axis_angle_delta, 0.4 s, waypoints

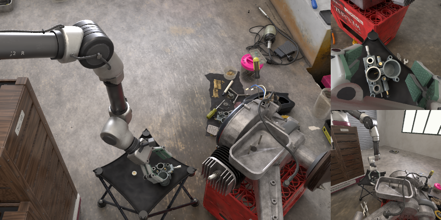R 388 -612 346, -21 -70 -69, -95 31 -2, 98. Camera -320 -636 1564, 63 1 -77, 0 -100 -1

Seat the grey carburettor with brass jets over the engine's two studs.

position: -0.4 -1.4 -1.4; rotation: 0.27 -0.91 0.30 0.2
